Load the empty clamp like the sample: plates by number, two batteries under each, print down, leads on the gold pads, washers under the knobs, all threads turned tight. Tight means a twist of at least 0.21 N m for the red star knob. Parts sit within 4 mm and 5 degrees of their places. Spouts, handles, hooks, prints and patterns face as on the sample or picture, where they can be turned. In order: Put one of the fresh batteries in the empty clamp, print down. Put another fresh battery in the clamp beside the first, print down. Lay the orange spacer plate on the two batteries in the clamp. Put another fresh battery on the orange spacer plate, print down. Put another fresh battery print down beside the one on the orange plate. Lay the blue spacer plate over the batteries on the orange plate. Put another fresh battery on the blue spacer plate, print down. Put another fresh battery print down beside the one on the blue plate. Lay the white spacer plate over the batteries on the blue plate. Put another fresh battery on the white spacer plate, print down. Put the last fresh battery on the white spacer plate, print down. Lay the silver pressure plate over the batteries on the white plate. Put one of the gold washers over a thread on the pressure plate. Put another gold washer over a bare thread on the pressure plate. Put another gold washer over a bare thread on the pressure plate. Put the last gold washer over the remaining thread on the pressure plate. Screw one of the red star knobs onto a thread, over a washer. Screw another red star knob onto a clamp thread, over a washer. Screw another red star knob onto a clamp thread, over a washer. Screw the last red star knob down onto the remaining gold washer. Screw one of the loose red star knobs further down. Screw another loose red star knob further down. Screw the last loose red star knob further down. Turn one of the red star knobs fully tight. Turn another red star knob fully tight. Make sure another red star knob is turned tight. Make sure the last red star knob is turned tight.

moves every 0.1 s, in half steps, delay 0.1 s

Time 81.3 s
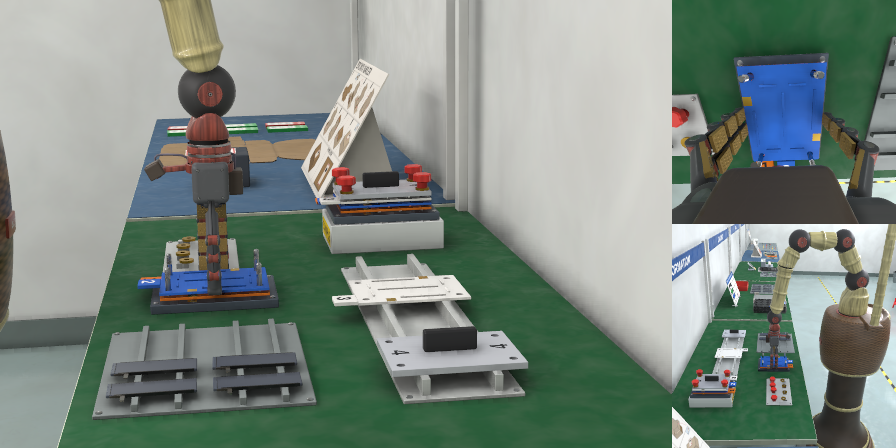C512 R455604657499600500512500401116e426435649

hold
hold
hold
hold
hold
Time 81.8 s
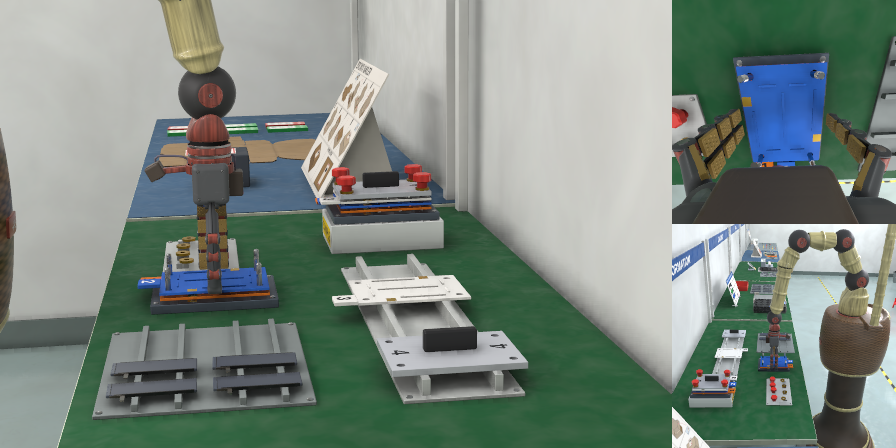C512 R455604657499600500512500401127e426435649

hold
R498490500
R498478500
R498454498
R498436496500502500460
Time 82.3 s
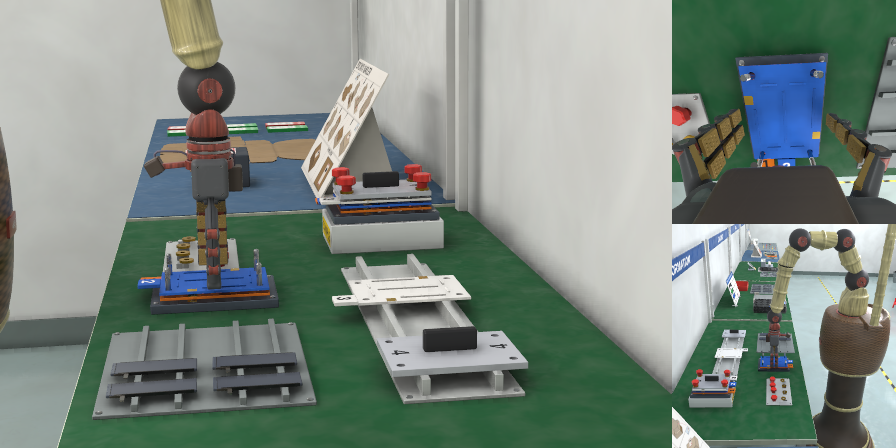C512 R455602657499600500511500401127e425434649

R503432490500512500460
R503446482500526500460
R509468465500550500500
R514486445500572500500
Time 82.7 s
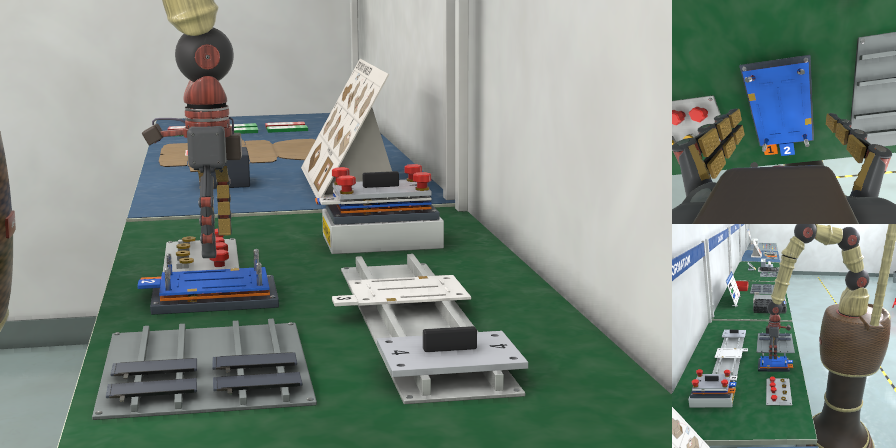C512 R456590655500600500499500400126e420424647

R521496425500586502460
R524498413500592500460
R524498409500594500460
R522496409500594500460
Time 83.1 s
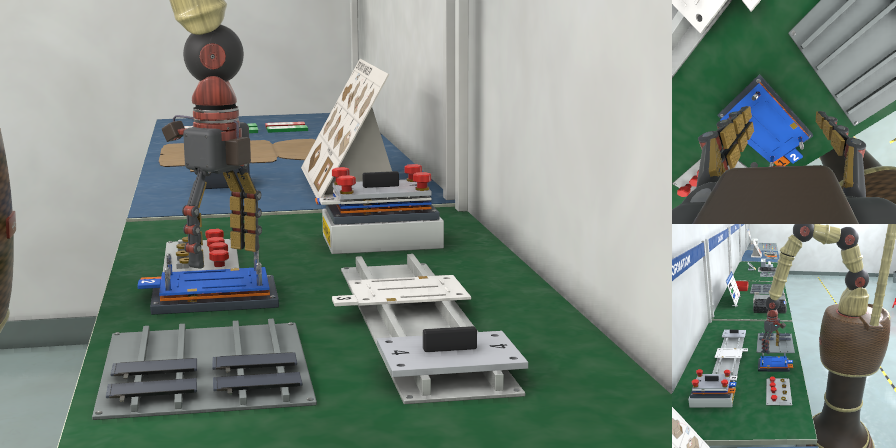C512 R460590640499600501441500419097e421423637

R524496409498594500460
R524496409498594500467
R524498409498594500500
R527496408498594500500
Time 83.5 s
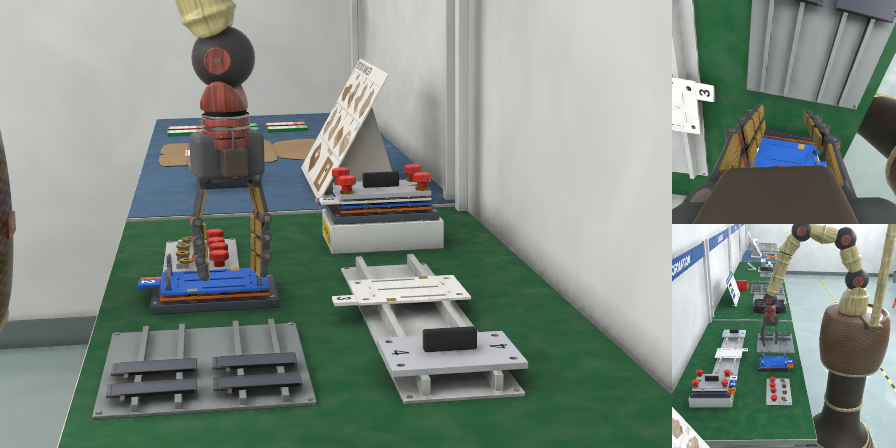C512 R466589621499600501403500475060e424425625

R525498408498592500500
R524498409498592498500
R524498411498594500500
R524498411500594500500
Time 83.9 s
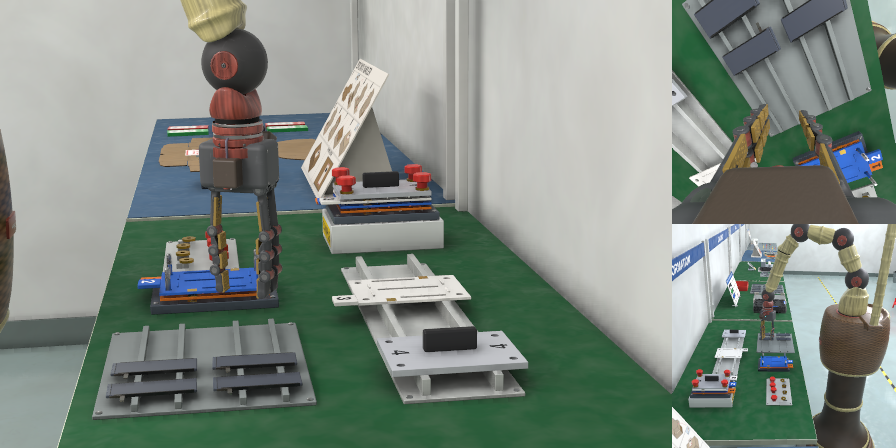C512 R471589602500600501408500540050e425427613

R526506412498594500500
R524518413498594500500
R521536425498590500500
R516544439498580500500
